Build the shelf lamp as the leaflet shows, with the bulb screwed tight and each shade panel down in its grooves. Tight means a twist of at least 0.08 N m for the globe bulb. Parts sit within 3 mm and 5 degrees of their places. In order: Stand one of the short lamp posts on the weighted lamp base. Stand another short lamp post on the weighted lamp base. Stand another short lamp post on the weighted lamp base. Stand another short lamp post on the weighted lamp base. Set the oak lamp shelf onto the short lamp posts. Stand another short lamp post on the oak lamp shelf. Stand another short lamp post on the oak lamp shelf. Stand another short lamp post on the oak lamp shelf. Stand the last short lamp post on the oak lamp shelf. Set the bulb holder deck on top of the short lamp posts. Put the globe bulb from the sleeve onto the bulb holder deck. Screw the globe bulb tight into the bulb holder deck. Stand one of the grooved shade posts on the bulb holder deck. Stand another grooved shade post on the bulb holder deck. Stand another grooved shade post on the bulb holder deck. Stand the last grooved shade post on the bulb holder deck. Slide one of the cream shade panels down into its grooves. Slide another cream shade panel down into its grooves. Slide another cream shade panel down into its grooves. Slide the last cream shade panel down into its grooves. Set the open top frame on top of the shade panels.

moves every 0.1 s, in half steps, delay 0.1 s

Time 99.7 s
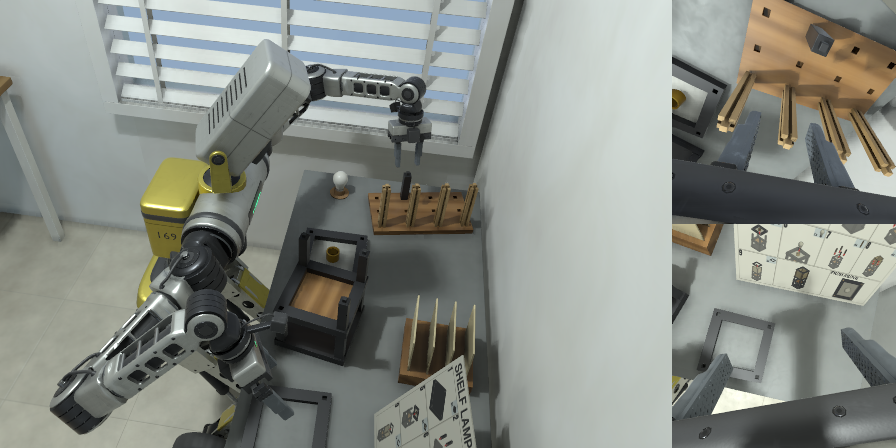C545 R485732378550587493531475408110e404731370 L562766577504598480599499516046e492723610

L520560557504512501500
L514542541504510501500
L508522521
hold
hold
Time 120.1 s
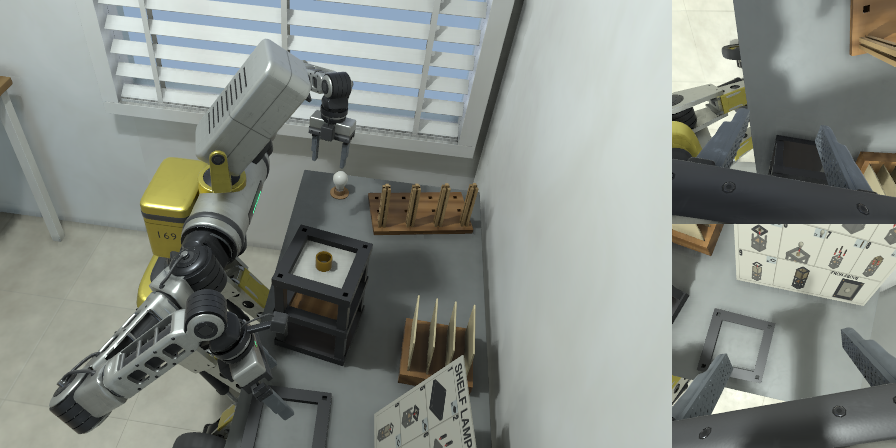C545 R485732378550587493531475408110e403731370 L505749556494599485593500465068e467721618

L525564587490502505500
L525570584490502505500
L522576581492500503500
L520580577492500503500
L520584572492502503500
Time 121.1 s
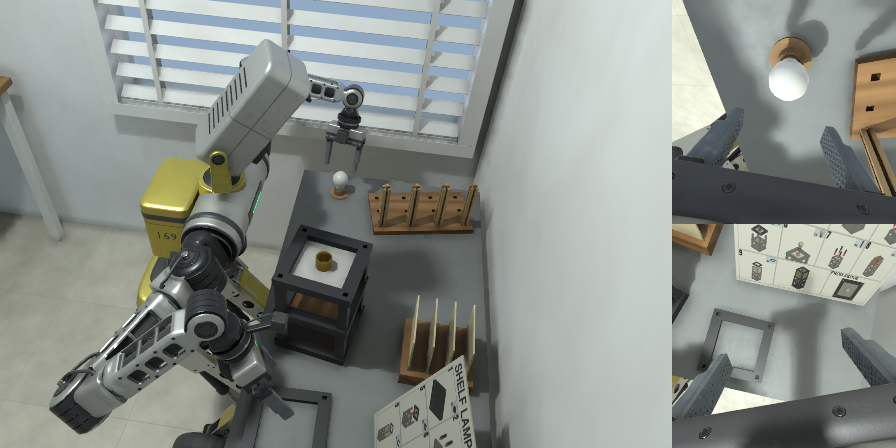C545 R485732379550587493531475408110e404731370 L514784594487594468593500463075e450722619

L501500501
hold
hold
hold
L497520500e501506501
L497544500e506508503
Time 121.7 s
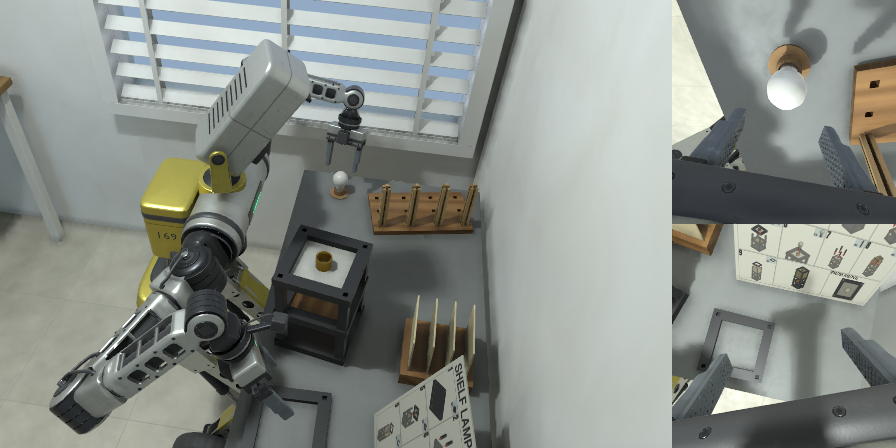C545 R485732378550587493531475408110e404731370 L514787595488594468593500462075e450722619

L499560501501500501500
L499566501
L499562501
L500548500
L500526500
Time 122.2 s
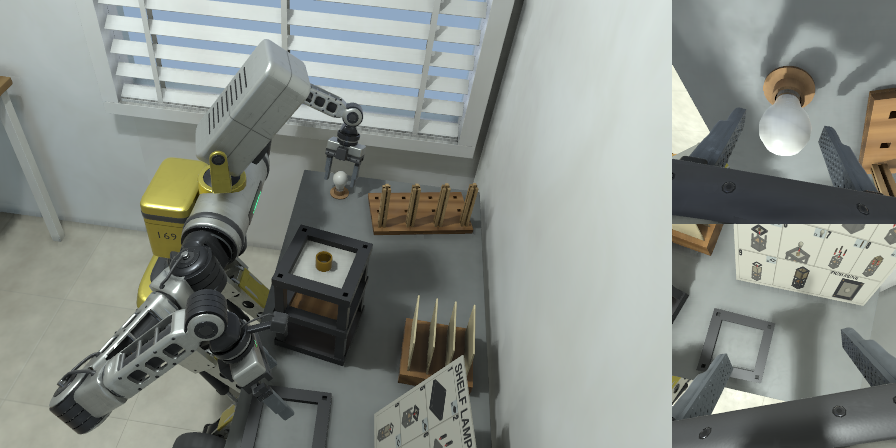C545 R485732379550587493531475408110e404731370 L514802595487594468593501462075e455723619

L500510500
hold
L500500500500500500468
hold
hold
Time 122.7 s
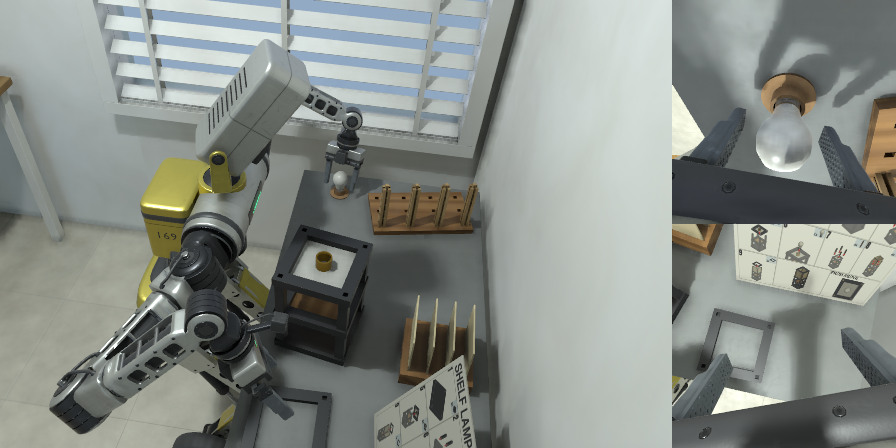C545 R485732378550587493531475408110e403731370 L514804595487594468593500462046e456723619

hold
hold
L500498500500500500495
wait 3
L500482500
L500464500
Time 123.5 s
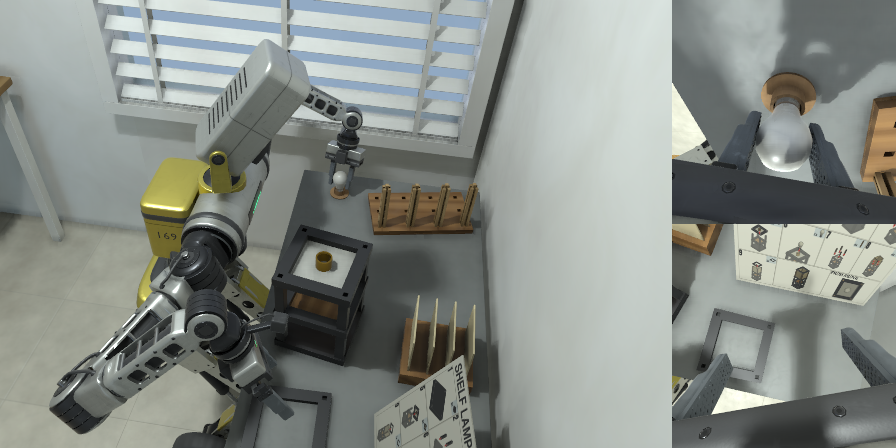C545 R485732378550587493531475408110e404731370 L514803595487594469593501462046e455723619

L500462500
L501468496500498500500
L512456473500488500500
L523440447500478500500
L528428433500470500500
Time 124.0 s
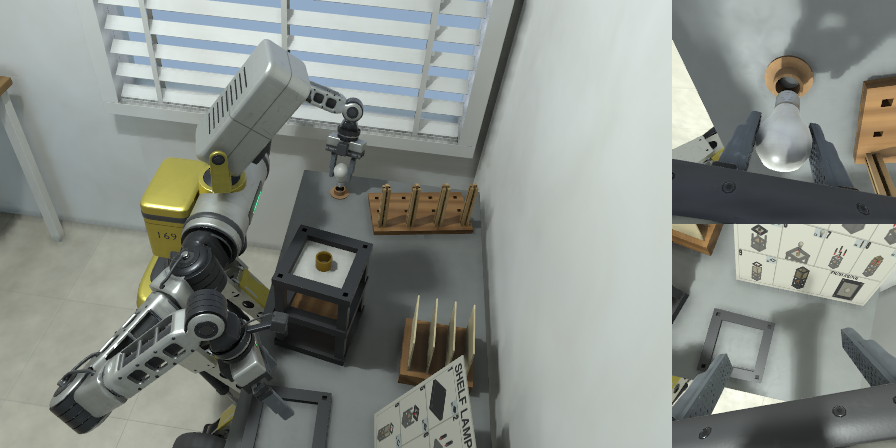C545 R485732379550587493531475408110e404731370 L515794593488594468594500466046e452722619

L529426428499468499500
L528426427497468500500
L526428423499466501500
L523428420500464500500
L520432420500462500500
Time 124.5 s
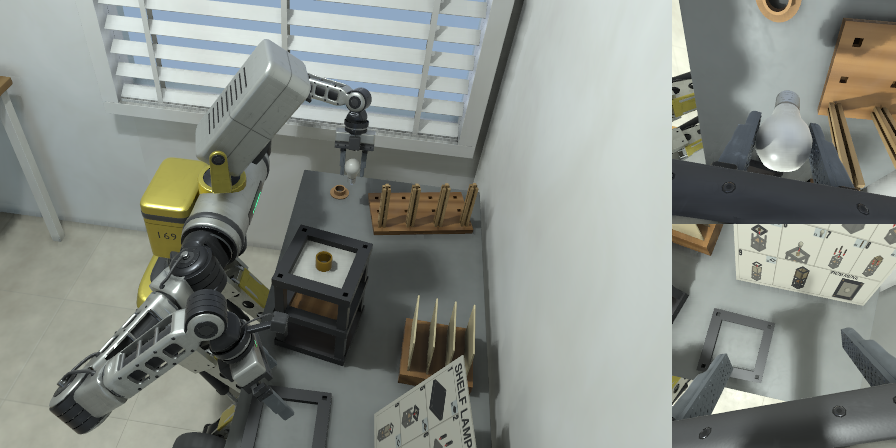C545 R485732379550587493531475408110e404731370 L523774574498594466600500494046e456722619

L518434417497460500500
L513438413497460500500
L509440412499458501500
L508444411499456501500
L505448408500456500500e586482474
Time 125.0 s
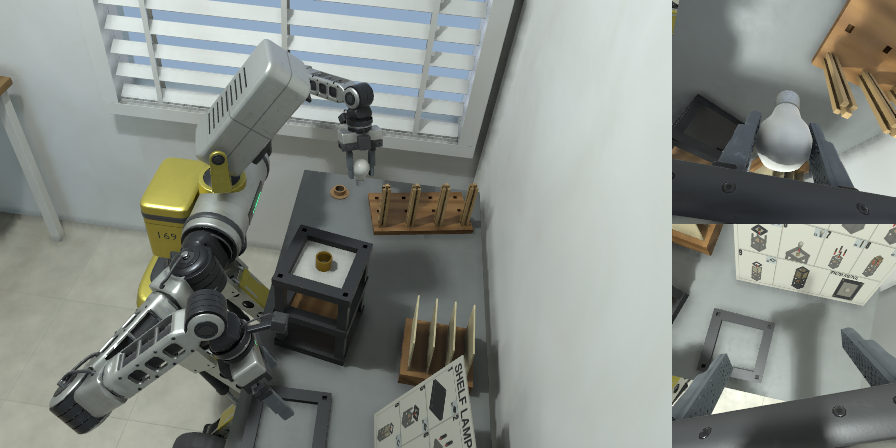C545 R485732378550587493531475408110e404731370 L527757552510594468595500530046e470722618

L500450407500454500500e592472466
L496452405499452499500e596462454
L493456405497452500500e599456439
L492458404499452501500e600448427
L490460403499452501500e592434408
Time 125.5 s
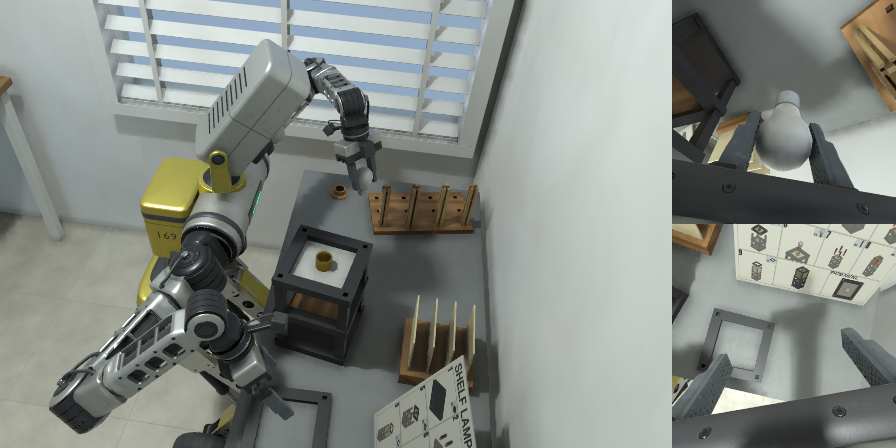C545 R485732379550587493531475408110e403731371 L527742525524594476572499570046e501710603

L485464403500452500500
L479466406499452499500
L472472405497452500500
L466476405497450500500
L459482406497452500500
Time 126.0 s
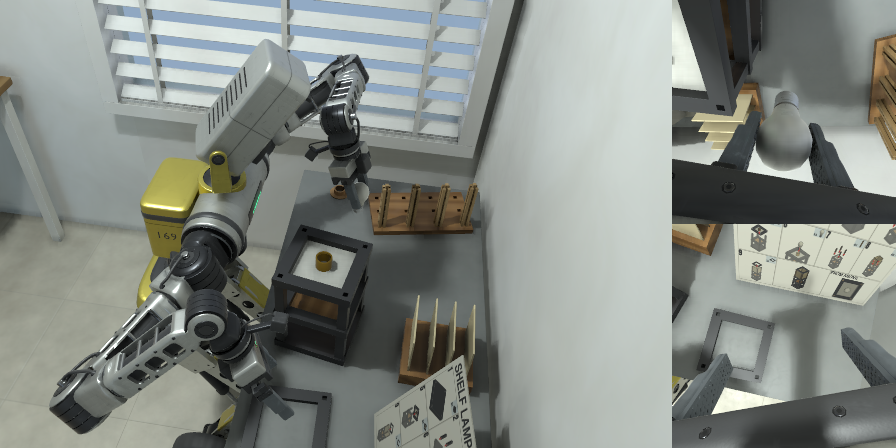C545 R485732379550587493531475408110e404731370 L522734499532594489535500594046e518691572

L454486409500452500500
L448492412500452500500e487442372
L444496414499454499500e475450378
L446498424497460500500e470464392
L454502438497468500500
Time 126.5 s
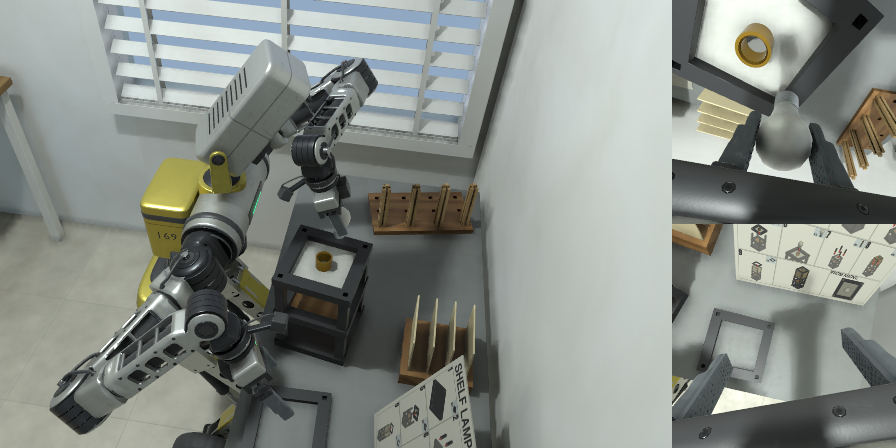C545 R485732378550587493531475408110e404731370 L509731475535594504492499600046e515677538

L474512464499480501500
L490520488
L500516500
hold
L500500500
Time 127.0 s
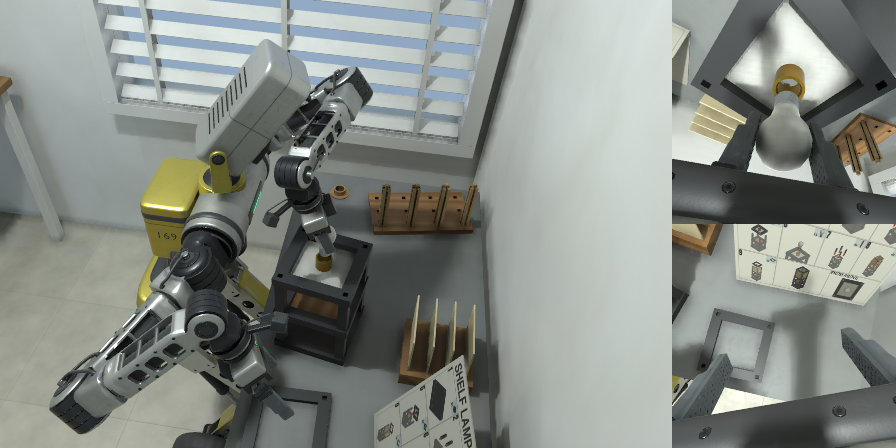C545 R485732379550587493531475408110e404731370 L505734469534594507480500598046e514677531

hold
L500500500
L500504500
L500510500
L500512500
L500512500
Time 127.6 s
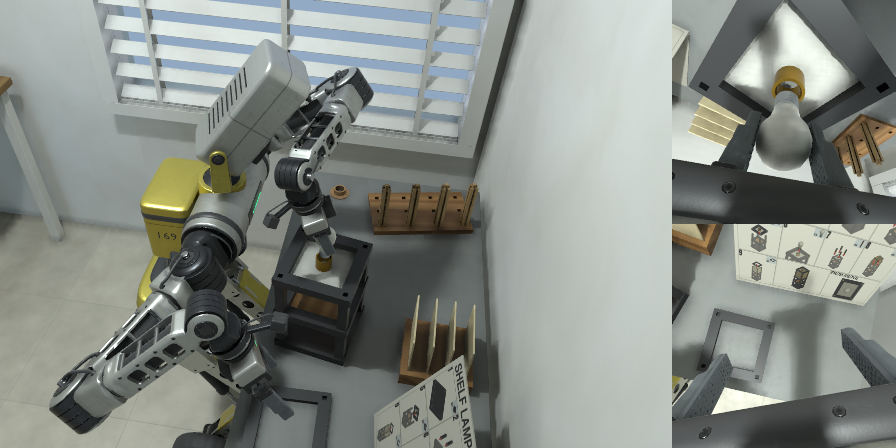C545 R485732378550587493531475408110e403731370 L505735469534594507480500598046e514678531

L500512500
L500512500
L500510500
L500510500
L500512500
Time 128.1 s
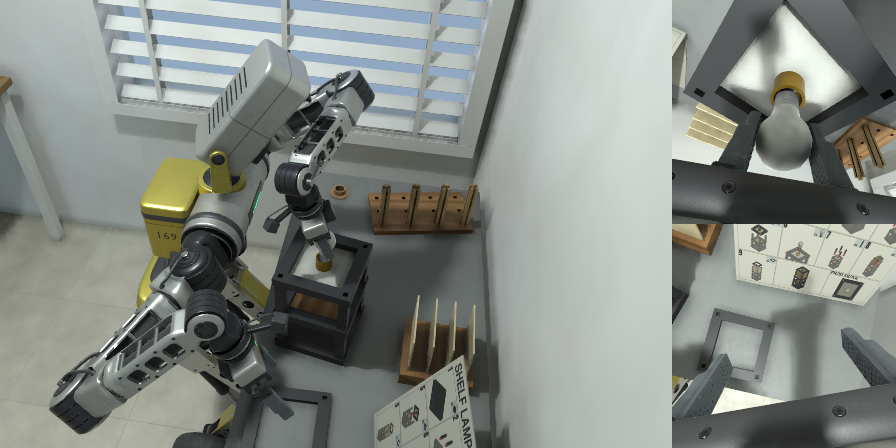C545 R485732378550587493531475408110e403731370 L505738469534594507480500598046e515679531

L501514499
L501512499
L500508500
L500506500
L500500500
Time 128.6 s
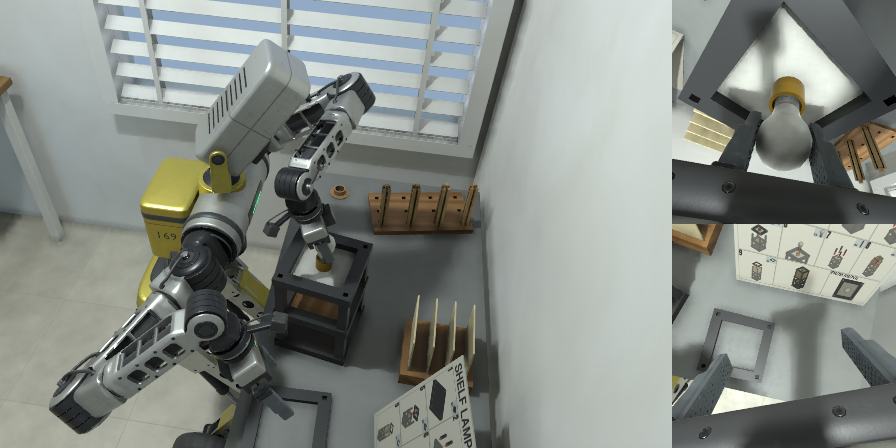C545 R485732378550587493531475408110e403731370 L505741468534594507480499598046e515680530

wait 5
L501500499497500500514
L501500499497500500511
hold
L500500500500500500500
L499500501500500506500
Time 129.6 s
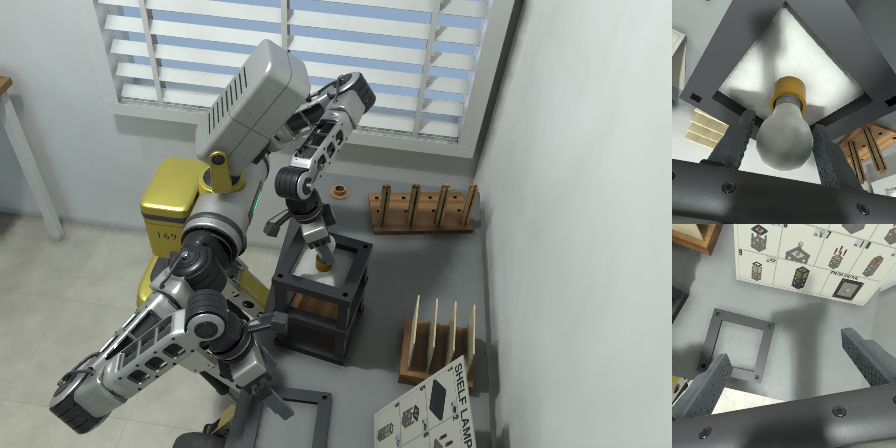C545 R485732378550587493531475408110e404731370 L505741468534594506480501598057e515680530

L497502500498500517500
L496502499494500527500
L493502499492500531500
L493502499492500531500
L493502499495500531500
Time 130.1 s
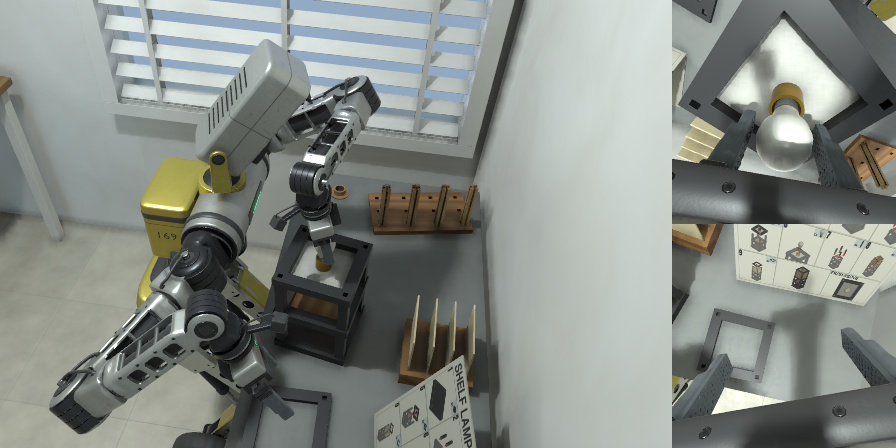C545 R485732379550587493531475408110e403731370 L504741468515599502480501598057e521686536

L496500499495500526500
L497500500498498514500
hold
L500500500500498500500
L500500500500498500486
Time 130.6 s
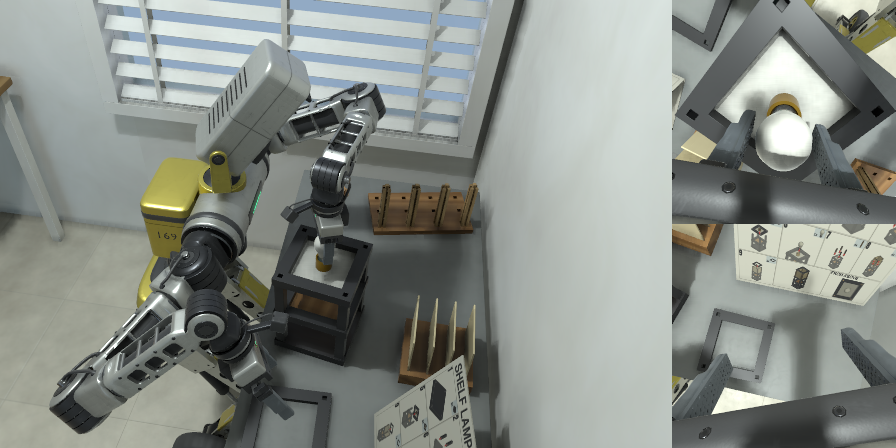C545 R485732378550587493531475408110e403731370 L503741468500600499479501598057e523690538

hold
hold
hold
L500500500500504500500
L500500500500522500496
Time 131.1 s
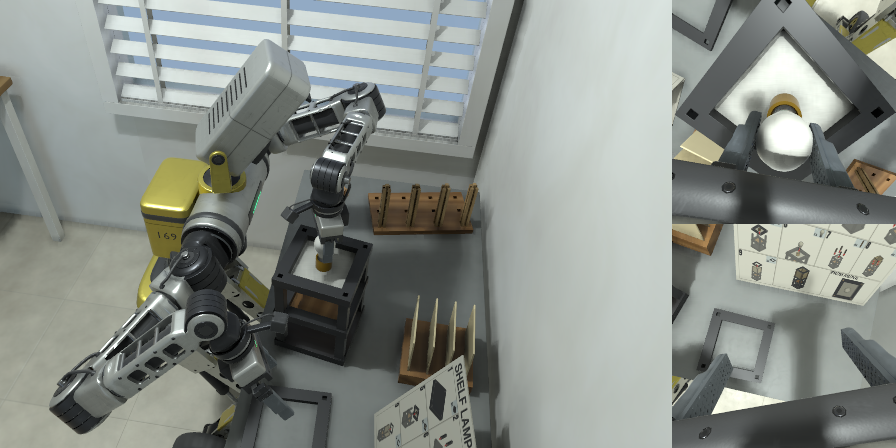C545 R485732378550587493531475408110e403731370 L503741468500600499478501598046e523690538

L500500500500546497500
L500500500500574497500
L500500500500596500500
L500502500500606500500e510526493
L500502500500608500500
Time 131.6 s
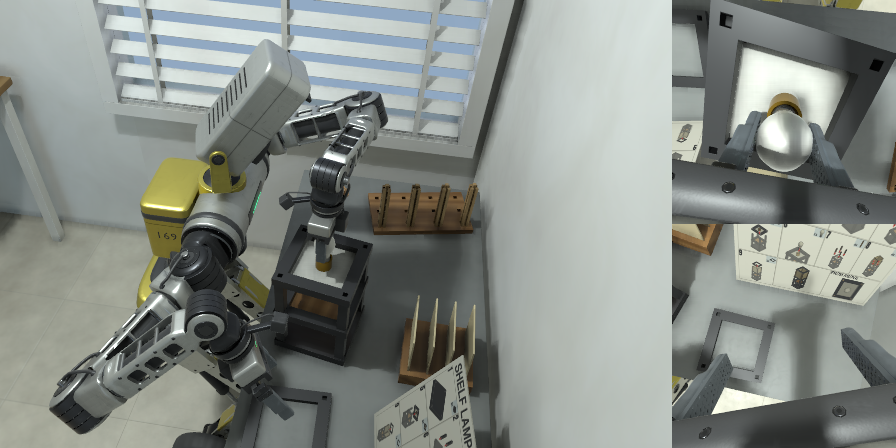C545 R485732378550587493531475408110e403731370 L503741468500600499538501593045e525695537

L499502501501608499500
L500500500501608499500
L500500500501608499500e501504499
L500502500499608499500e499496501
L501500501499608499500
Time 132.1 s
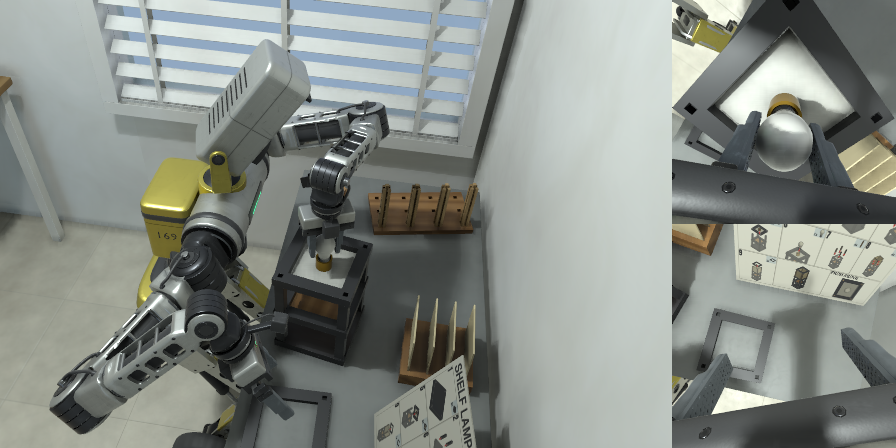C545 R485732378550587493531475408110e404731370 L503741468499600499600501509045e527700535

L501500501500608497500e500500500
L500502500500608497500
L500502500500608497500e497490503
L501500501500608497500e497492500
L501500501499608499500e501504501
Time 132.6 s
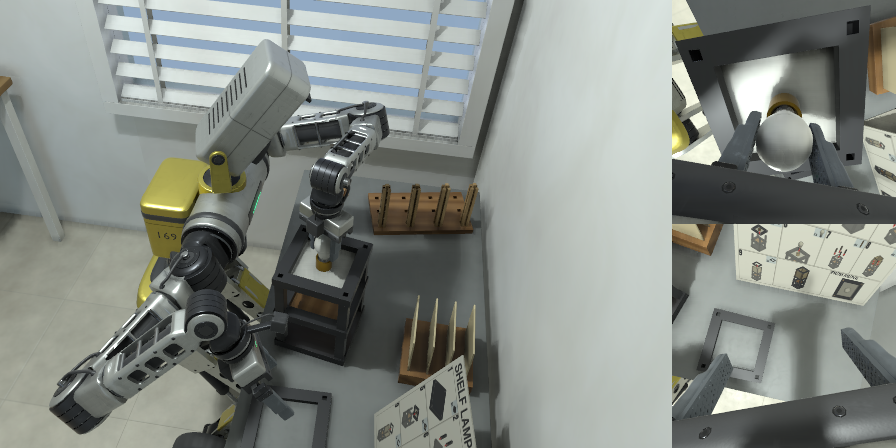C545 R485732378550587493531475408110e404731370 L503741468500600500562500421045e527700535

L501500499499608499500e500500500
L501500499499608499500
L500500500499608499500e499494504
L500500500499608499500e499494504
L500500500499608499500e501504501
